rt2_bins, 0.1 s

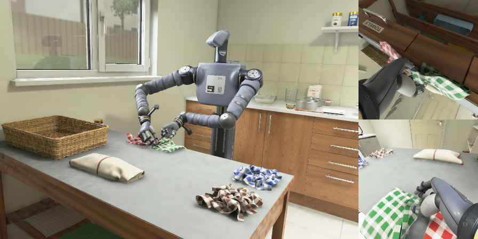R 550 -167 31, -1 66 -75, 100 6 4, 31, tips 15 24 124, 24 70 125, 7 70 125, -10 40 66, -21 39 59. L 434 -153 27, 91 39 -13, -25 79 56, 26, tips 15 -26 124, 23 -66 125, 6 -68 125, -10 -41 66, -21 -39 60. Base. Camera 1751 604 463, -87 -45 -21, -47 88 4

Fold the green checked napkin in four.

0 128 126 130 128 128 128 172 128 128 128 128 128 128 128 128 128 128 128 128 128 128 128 125 128 129 128 128 128 168 128 129 128 128 127 128 128 127 128 128 128 128 128 128 128 128 128 128
